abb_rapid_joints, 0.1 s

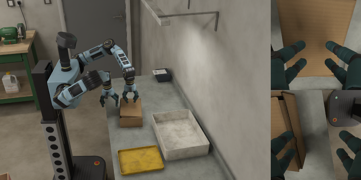R joints 132 22 -117 127 -65 60 93, 324 -36 143, 6 3 -100, -100 5 -5, 78, tips 19 -46 131, 19 48 131, -19 47 131, -19 -48 131. L joints 116 13 -114 89 -64 73 72, 466 5 144, 1 -3 -100, 100 10 1, 33, tips 19 24 131, 19 -25 131, -19 -25 131, -19 25 131. Torso joints 700. Base. Camera 522 -1576 1222, -1 85 -53, 100 0 -2
T_ROB_R: MoveAbsJ [132.0,22.0,-117.4,127.1,-65.3,60.3,92.7], vmax, fine, tool0;
T_ROB_R: g_MoveTo 78.1;
T_ROB_R: Set_thumb [18.7,-46.5,131.2];
T_ROB_R: Set_index [18.6,47.8,131.2];
T_ROB_R: Set_middle [-18.6,47.4,131.0];
T_ROB_R: Set_ring [-18.6,-47.9,131.2];
T_ROB_L: MoveAbsJ [115.7,13.1,-114.2,89.0,-63.7,72.5,72.3], vmax, fine, tool0;
T_ROB_L: g_MoveTo 33.5;
T_ROB_L: Set_thumb [18.5,24.2,131.1];
T_ROB_L: Set_index [18.6,-25.4,131.4];
T_ROB_L: Set_middle [-18.6,-25.2,130.9];
T_ROB_L: Set_ring [-18.6,25.2,131.2];
Set_torso [700.0];
Set_base [0.0,0.0,0.0];

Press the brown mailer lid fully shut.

T_ROB_R: MoveAbsJ [132.3,30.5,-120.4,127.7,-63.8,58.5,96.6], vmax, fine, tool0;
T_ROB_R: g_MoveTo 57.6;
T_ROB_R: Set_thumb [18.7,-34.9,131.2];
T_ROB_R: Set_index [18.6,36.1,131.2];
T_ROB_R: Set_middle [-18.6,35.8,131.0];
T_ROB_R: Set_ring [-18.6,-36.1,131.2];
T_ROB_L: MoveAbsJ [117.0,21.5,-114.9,95.8,-62.0,68.6,82.1], vmax, fine, tool0;
T_ROB_L: g_MoveTo 16.4;
T_ROB_L: Set_thumb [18.5,16.9,131.0];
T_ROB_L: Set_index [18.6,-17.1,131.4];
T_ROB_L: Set_middle [-18.6,-17.6,130.8];
T_ROB_L: Set_ring [-18.6,17.4,131.1];
Set_base [0.0,0.2,0.0];
